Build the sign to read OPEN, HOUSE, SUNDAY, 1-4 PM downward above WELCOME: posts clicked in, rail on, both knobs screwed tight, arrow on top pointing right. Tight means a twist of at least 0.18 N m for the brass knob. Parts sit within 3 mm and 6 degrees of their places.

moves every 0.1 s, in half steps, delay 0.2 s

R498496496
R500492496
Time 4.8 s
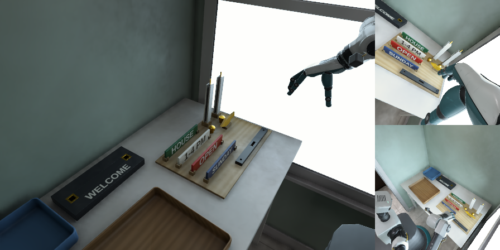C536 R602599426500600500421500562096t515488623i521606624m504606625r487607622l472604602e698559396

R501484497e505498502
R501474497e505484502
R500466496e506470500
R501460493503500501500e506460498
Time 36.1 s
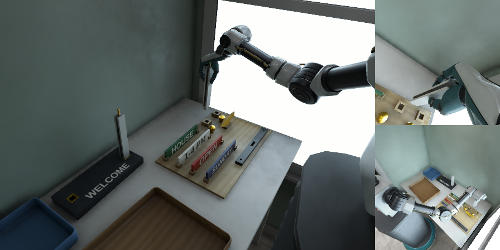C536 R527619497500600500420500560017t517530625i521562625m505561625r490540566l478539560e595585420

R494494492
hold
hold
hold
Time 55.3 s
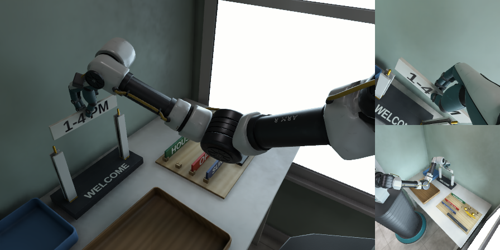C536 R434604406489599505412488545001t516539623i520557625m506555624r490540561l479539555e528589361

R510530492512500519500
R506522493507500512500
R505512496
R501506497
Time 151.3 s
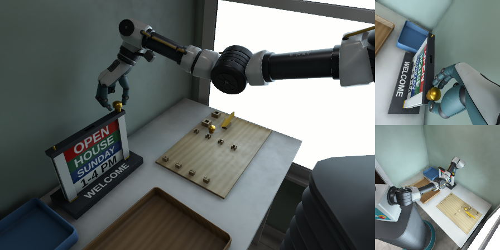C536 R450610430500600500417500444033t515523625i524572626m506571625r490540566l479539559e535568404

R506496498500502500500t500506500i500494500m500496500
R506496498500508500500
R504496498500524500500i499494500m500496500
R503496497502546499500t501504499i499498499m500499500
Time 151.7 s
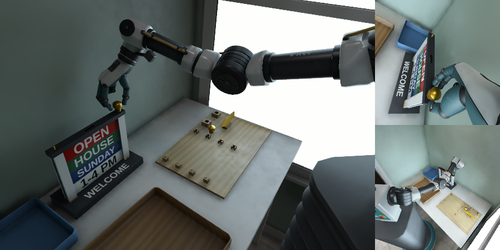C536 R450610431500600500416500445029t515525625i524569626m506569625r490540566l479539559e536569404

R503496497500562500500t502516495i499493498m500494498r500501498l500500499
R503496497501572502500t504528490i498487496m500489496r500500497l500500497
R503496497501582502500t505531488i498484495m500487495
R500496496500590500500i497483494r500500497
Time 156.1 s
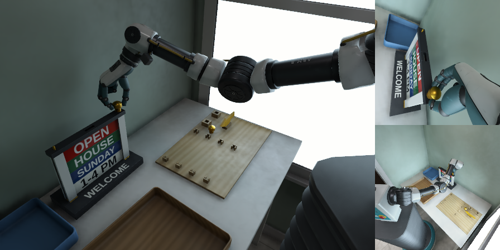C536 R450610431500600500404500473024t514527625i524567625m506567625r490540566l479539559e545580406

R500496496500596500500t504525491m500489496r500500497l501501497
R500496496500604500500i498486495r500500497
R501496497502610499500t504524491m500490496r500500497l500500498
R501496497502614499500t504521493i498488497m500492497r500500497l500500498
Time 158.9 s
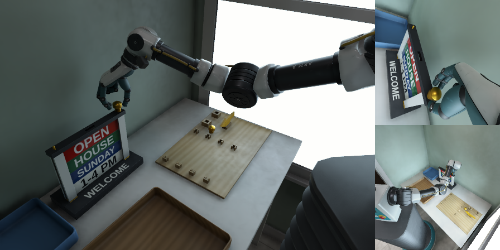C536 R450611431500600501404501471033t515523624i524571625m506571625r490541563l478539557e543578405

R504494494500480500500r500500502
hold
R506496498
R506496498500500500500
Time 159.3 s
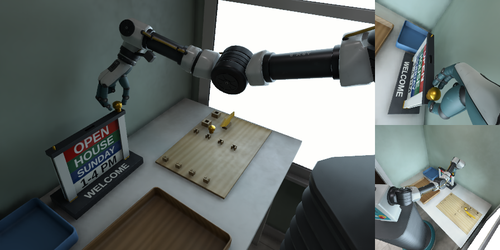C536 R450610431500600500417500444033t515523624i524571625m506571625r490540566l478539560e535568404

hold
hold
R503496497500504500500t500504500i500496500m500496500
R504496498500510500500
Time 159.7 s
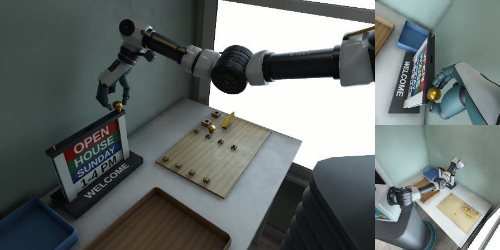C536 R450610431500600500417500444033t515523624i524571625m506571625r490540566l478539560e535568404

R506496498500528500500i500496500
R506496498500550500500t500499500i500499500m500499500
R505496496501562502500t502511498i499496499m500496499r500500499l501500499
R503496497501570502500t504529490i498487496m500487495r500500497l501500497
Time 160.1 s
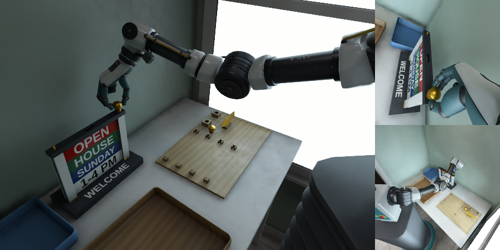C536 R450610431501600500407500463027t514525624i524567625m506567625r490540566l478539560e541575405

R502498495500582500500t506543479i497478492m499480491
R500496496500590500500t506543477i497477491m499480490r500500497
R498496496500600500500t506542478i497476491m499480490r500500497l501501497
R499498498502608499500t506538481i498478492m501482492
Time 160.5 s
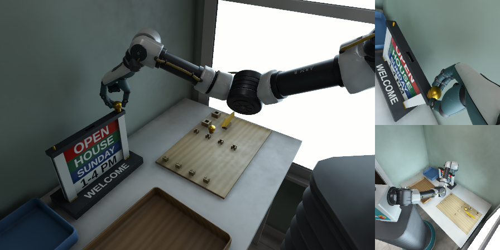C536 R450610431500600500402500520020t514530623i523566625m505564624r490540563l479539557e547586402

R499498498501612497500t505533485i498482494m501485494r500500497
R499498498499612498500t505527490i498486496m502489496r500501497l500500498
R498498496502602499500t504520493i497491497m500493497l500500498
R499498498502588499500t504513497i498494499m501496499r500501497l500500498
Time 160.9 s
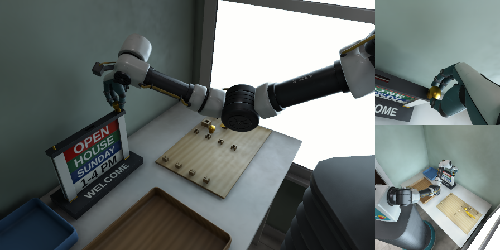C536 R450610431500600499447501585020t513529624i524565625m505563624r490541560l479540554e537587387

R501498497501576497500t504510498i498496499m500498500l500501498
R501498497501546497500t504507499i499497500m501499500r500501498
Rt504506499i499498499l500501499
Rm501499500l500501500
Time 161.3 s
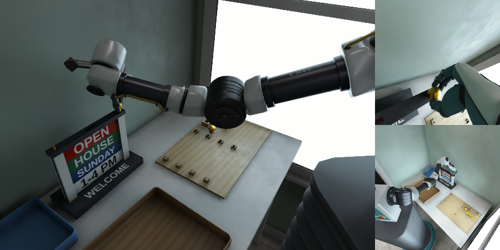C536 R450610431500600500497500600022t513528624i524565625m506564625r490542557l479541552e527575379

Rt504507498r500501500
Rt503506499
R501498497500494500500t501502500i500499500m500499500r499500500
R501498497498480501500t500499500i500501500m500501500r500499500l500499500
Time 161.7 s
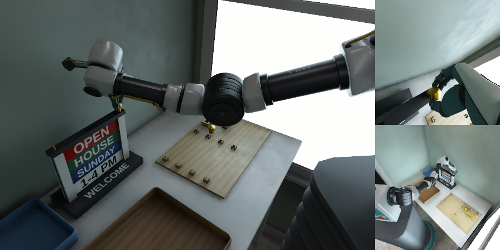C536 R450610431500600501498499600023t513527624i523565625m507565625r490543557l478541551e526575378

R501498497497452499500t500497500i500503500m500503500
R503498497499426498500t500495500i500505500m500505500
R506496498500410500500
R504494500500398500500r500500501l501500501
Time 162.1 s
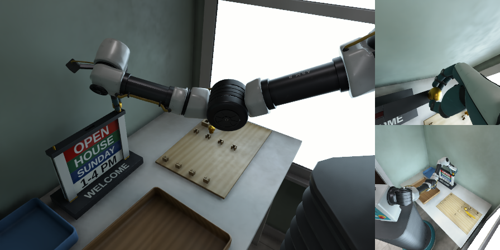C536 R450611430500600500466500594029t513524624i523568625m506568625r490542557l478541552e533583383

R504494498500390500500t501500500m500501500r500498503l501498502
R503496497498388501500m500501500r500499506l501499505
R501494497498394501500t502501500l500499504
R501492497498400501500r500500503l500500503
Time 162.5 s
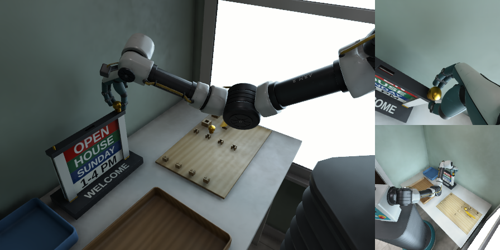C536 R450611431501600501409501542034t514522624i523571625m506571625r490540560l479539554e545588397

R501494497496410502500t501500500r500500502l500500502
R501494497496422502500r500500502
R502494499498434501500l500500502
R502494499500440500500r500500502
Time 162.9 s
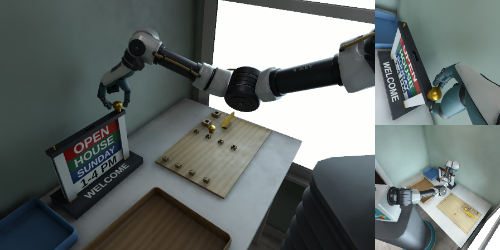C536 R450611430501600500403501476033t515522624i523571625m506571625r490540564l478539557e544579405

R504494498500448500500l501500502
R505494496499470503500
hold
hold
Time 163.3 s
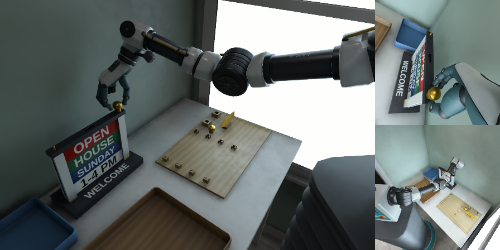C536 R450610431500600500416500445033t515522624i523571625m506571625r490540565l479539559e536569404

R506496498
R505496496502502499500t500505500i500496500m500495500
R503496497502508499500
R503496497500520500500m500495500
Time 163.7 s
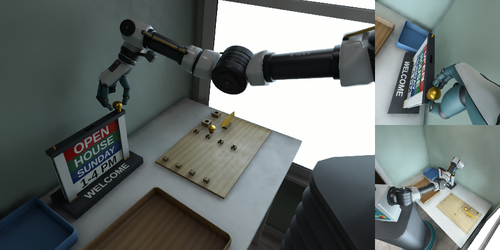C536 R450610431500600500417500444032t515523624i523570625m506570625r490540566l479539560e536568404

R504496498500540500500t500501500i500501500m500499500
R506496498500558500500t501514497i499495499m500494498r500500499l500500499
R505496496500568500500t504531488i498486496m499486494r500500497l500500497
R502496495500578500500t506543478i498478492m499479489
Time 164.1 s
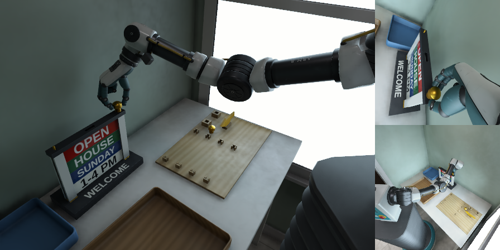C536 R450610431500600500407500463026t515526624i523568625m506566625r490540566l479539560e540574405

R500496496500588500500t506537482i498480493m499481491r500500497l501500497
R500496496500596500500t505535484r500500497l501501497
R500496496500604500500t505530488i497484495m498485494
R498496496502612499500t505524491i497488496m499488495r500500497l500500498
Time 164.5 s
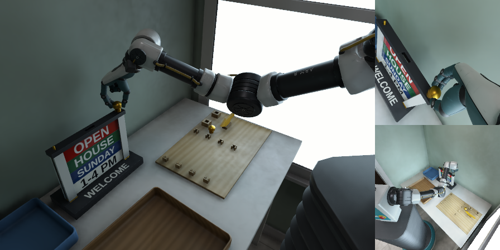C536 R450610431500600500403500522020t514530624i525566625m507565625r491540562l479539556e546585403

R498496496502614499500t504517495i498491498m499491497r500500497l500500498
R498496496502606499500t504513497i499494499m499494498l500500498
R499496498502592499500t504509498i499496499m499496499r499501498l500501498
R501496497502582499500t504507498i499498499m500497499
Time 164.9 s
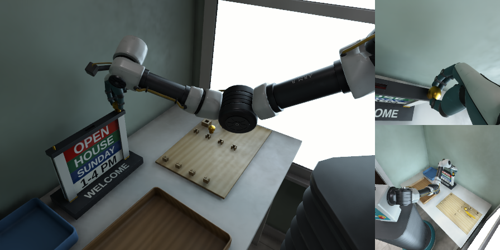C536 R450610431500600499449500586021t513529624i524566625m506564625r491540559l479540553e538587388

R501496497502558499500t504507499m500498500l500501499
Rt504509498i500497499m500497499r500502499
R503496497499506498500t505515496i499494499m500494498r500502500
Rt506523493i499490498m500490496
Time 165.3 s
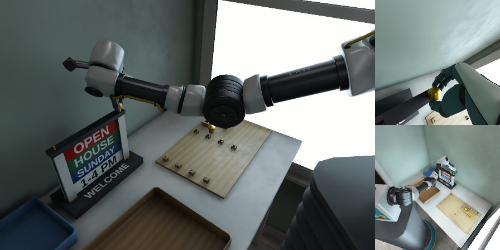C536 R450610431500600501497499600023t513527624i523566625m506565625r490541557l479541552e527576379

Rt505520494i499491498m500491497r500501500
R501496497500494500500t502509498i500496499m500496499r500500499
R501496497500488500500t499499500i500501500m500501500r500499500
R501498497499464498500t499497500i500503500m500503500
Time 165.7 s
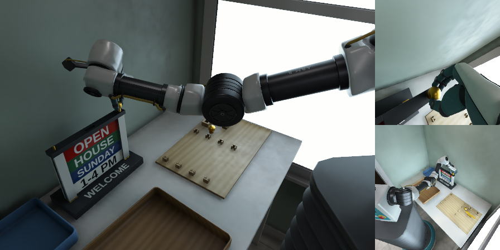C536 R450610431500600501497499600022t514528624i524565625m506564625r490543557l479541552e527576379

R501498497497436499500t499495500i500505500m500505500
R504498498498416501500m500504500
R504496500500402500500i500501500
R504494498500392500500t501499500i499500500m500503500r500500502l500499502
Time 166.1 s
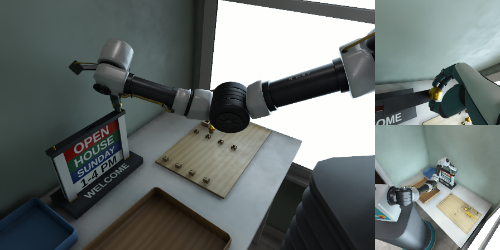C536 R450611431500600500457500590031t513523624i524570625m506569625r490542557l479541552e535585385

R503494497498388501500i500501500l500498505
R503494497498390501500i500501500r500499506l500499504
R501494497498398501500t501500500r500499504
R501494497498404501500r500500504l501500502
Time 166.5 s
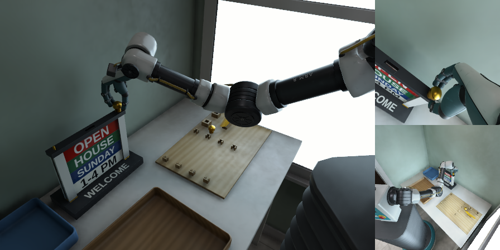C536 R450611430501600500405501531033t514523624i523571625m506571625r490541560l478539555e546587400

R501494497498416501500r500500502
R502494499498430501500r500500502l500500502
R502494499498440501500r500500502l500500502
R504494498498442501500r500500502
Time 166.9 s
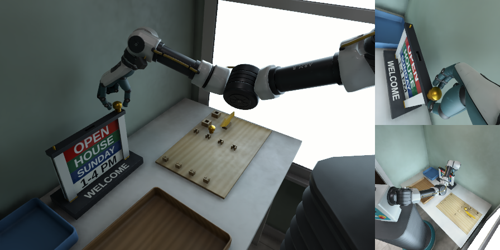C536 R450611430501600501403501475033t515523624i523571625m506571625r490541564l479539557e544580405

R505496496498460501500
Rr500499501l500500501
hold
hold
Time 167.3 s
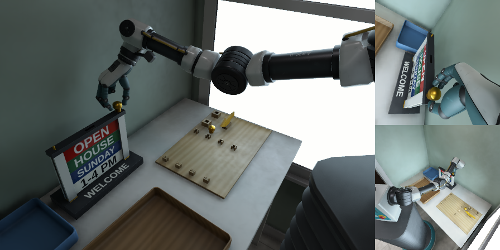C536 R450611431500600499417500444033t515523624i523571625m506571625r490541566l478539559e535568404

hold
R504496498501506502500t500503500i500497500m501496500
R503496497501516502500t500504500i500496500m501495500
R506496498502536499500t500504500i500496500m500495500
R506494498502558499500t500501500i500496500m500496500
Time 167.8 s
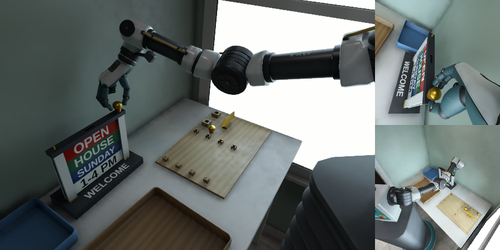C536 R450611431500600500415500447031t515524624i524569625m506570625r490540566l478539560e537571405

R505496496500570500500t501512497i499495499m499494498r500500499l501500499
R502496495500578500500t503530490i498486496m499486494r500500497l501500497
R501498497500586500500t506543479i497478492m499479489
R501496497500596500500t506539481i498480492m499480490r500500497
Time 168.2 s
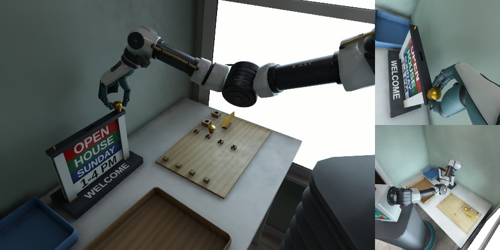C536 R450611431500600500401501487023t515528624i523566625m506566625r490540566l479539559e546583405

R501496497500606500500t505536484i498480493m499481492r500500497l501500498
R501498497500610500500t504531487i497484494m500484493r500500497l501500498
R501498497502612499500t503525491i497487496m501488496r500500497l500500498
R501498497502608499500t502518494i497491497m501492497r500500497l500500498
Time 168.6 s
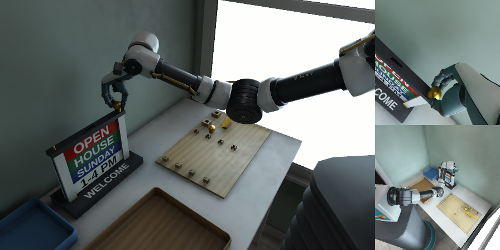C536 R450610431500600499412500548019t515530624i525565625m504564624r490540563l479539556e544588397

R501498497502594499500t502512496i498493498m501495498l500500498
R501498497501584497500t502509498i498495499m501496499r500501497l500501498
R503496497499560498500t502507498i499497499m501498499l500501498
R503496497500528500500t503508499
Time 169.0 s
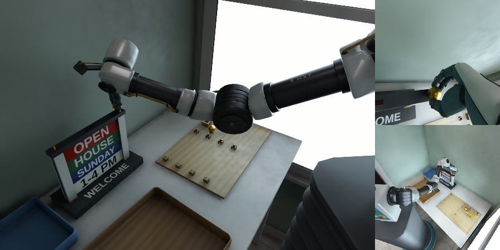C536 R450610431499600500478500597021t514528624i524565625m506564625r491540559l479539553e529579380

Rt503511498i499495499m500496499r499501499l500501499
Rt504516496i499493498m500493498r499502499
R503496497499500498500t504519494i499491497m500492497r499501500
R501498497499496498500t502509498i499496499m500496499
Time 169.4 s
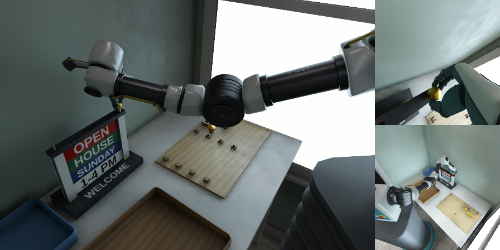C536 R450610431499600500497500600022t513527624i524565625m506565625r490541557l479541552e527576379

R501498497500490500500t500499500i500501500m500501500r501499500l500499500
R502498499500468500500t500497500i500503500m500503500r501499500
R502498499498440501500t500495500i500505500m500505500
R504498498498418501500
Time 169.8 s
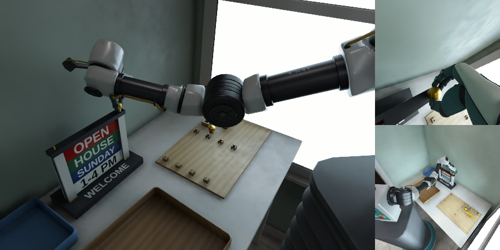C536 R450610430500600500491500600024t514527624i524566625m506565625r490541557l478541551e529579380

R504496498500404500500i500502500
R504494498500392500500i500501500m500502500r499500503l501499502
R504494498500388500500t501499500l501499505
R503494497498390501500r500500507
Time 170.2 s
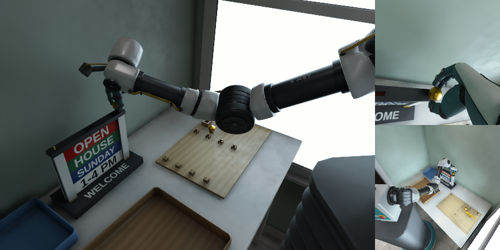C536 R450611431501600500434500575032t514523624i524570625m506569625r491541557l478540551e541588392

R501496497498398501500t501500500
R501494497499404503500r500500504l500500502
R501494497497416503500l500500502
R502494499498430501500r500500502
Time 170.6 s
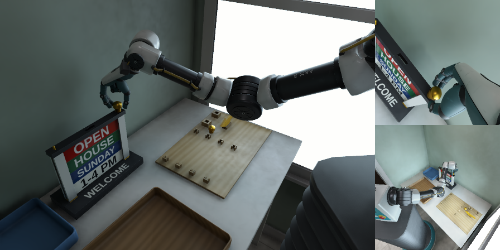C536 R450611431501600501401501515033t514522624i524571625m506571625r491540563l479539556e546586402

R504494498497438499500l500500502
R504494498498442501500r500500501
R503494497501458502500
R505496496500482500500
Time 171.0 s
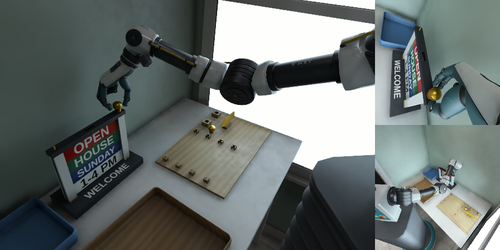C536 R450611431501600500410500456033t515522624i524571625m506571625r491540566l479539559e538571405

R505496496500496500500
hold
R506496498t500502500i500498500m500498500
R506496498500504500500t500504500i500496500m500495500
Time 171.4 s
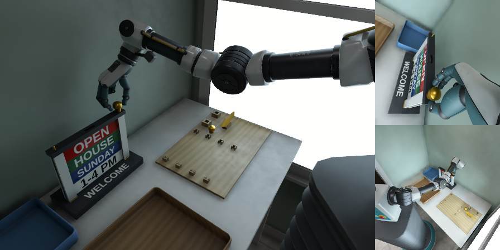C536 R450611431500600500417500444033t515522624i524571625m506571625r490540566l478539559e535568404

R505496496500510500500t500504500i500496500
R504496498502530499500t500504500i500496500m500496500
R504496498502554499500t501501500i499500500m500499500
R505496496500568500500t502516496i499493498m500493497r500500499l501500499
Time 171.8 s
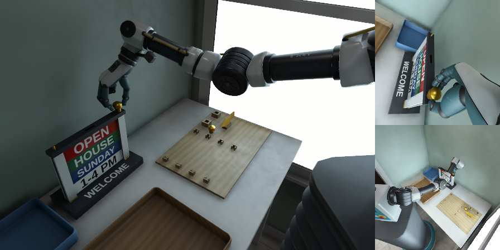C536 R450611431500600500414500449026t514525624i524567625m506566625r490540566l478539559e538572405

R505496496500574500500t504533487i498484495m499485493r500500497l501500497
R502496495500584500500t506542480i497478492m499480490
R500496496500594500500t506538481i497480492r500500497
R500496496500602500500t506537482i497479492m499480491r500500497l501500498
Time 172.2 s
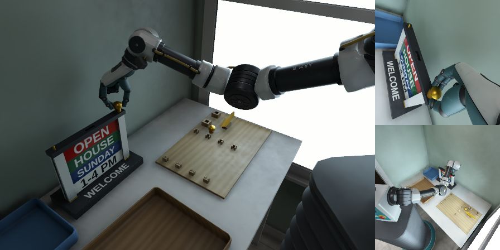C536 R450611431501600500400501498021t514529623i524566625m506565625r490540564l479539557e546584404

R500496496500610500500t505533486i498482494m499483493l501501498
R501496497502612499500t504526490i498486496m500487495r500500497l500501498
R499496498502610499500t503520493i497489497m501491497r500500497l500500498
R498496496502598499500t503515496i497492498m501494498l500500498
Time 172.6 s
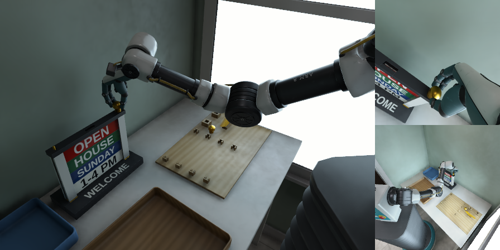C536 R450611431500600499420501560020t514530624i525565625m505563624r490540561l479539555e543589394

R500496496502588499500t503511498i498494499m500496499r500501497l500501498
R501496497501568497500t503507499i499497499m501498499
R503496497499538498500t503505499r499501499
Rt503504499i499498499m501499500r499502500
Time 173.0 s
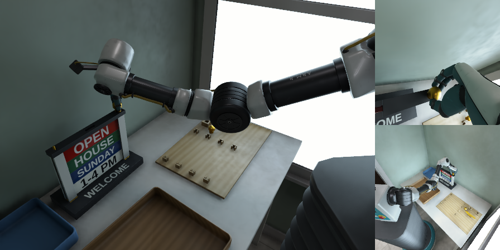C536 R450611431499600500487500599022t513527624i524565625m506564625r491541558l479540552e528577379

Rt503505499r499501501l500500501
Rt503511498i499495499m500496499
R501496497500498500500t502507499i500496500m500497499
R501496497500492500500t500501500i500499500m500499500r500500499l500500499
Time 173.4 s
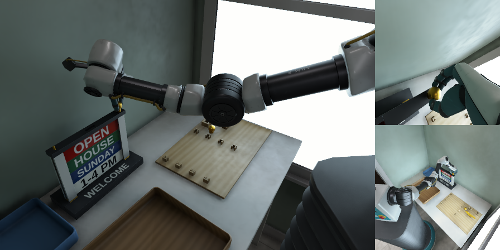C536 R450610431500600500497500600024t514527624i523566625m507565625r490542558l479541552e527575379

R501498497500476500500t500498500i500502500m500502500
R501498497500448500500t500496500i500504500m500504500
R502498499500424500500t500495500i500504500m500504500
R504496498500408500500
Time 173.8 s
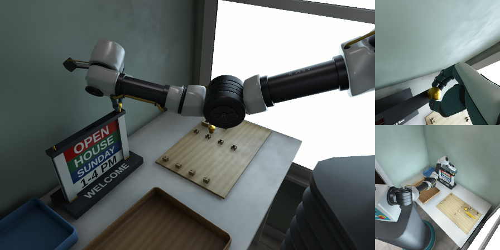C536 R450610431500600500489500599025t513526624i524566626m507566626r490542557l478541552e528578379

R504494498498396501500t500498500m500503500r500500502l500500502
R504494498498390501500t501500500i500501500r500500504l501499504
R504494498498388501500r500499503l500499503
R503496497498394501500r500497504l501498503
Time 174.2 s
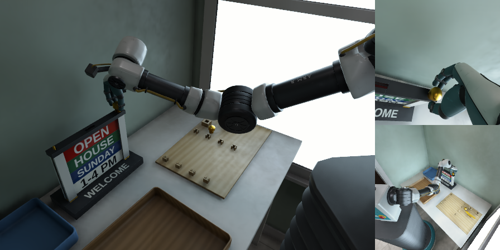C536 R450611431501600500424500565034t513522624i524570626m507570625r490542558l478541553e543588394

R501494497499402503500r500498504l501498503
R501494497499412503500
R502494499498426501500
R502494499498436501500r500501502l500500501
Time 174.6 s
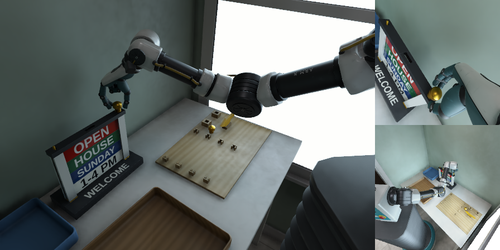C536 R450611430500600501400500495034t514522624i524571626m507571625r490539563l479538557e545582405

R502494499500440500500
R504494498500450500500l500501501
R505496496498474501500
Rt501500500l500501501
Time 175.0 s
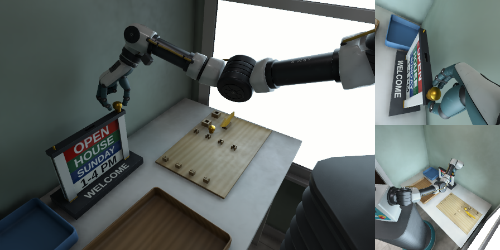C536 R450611431500600500411501454034t514522624i524571626m507571625r490540565l479538558e538572405

R507496497
hold
hold
R503496497502506499500t500505500i500494500m500495500
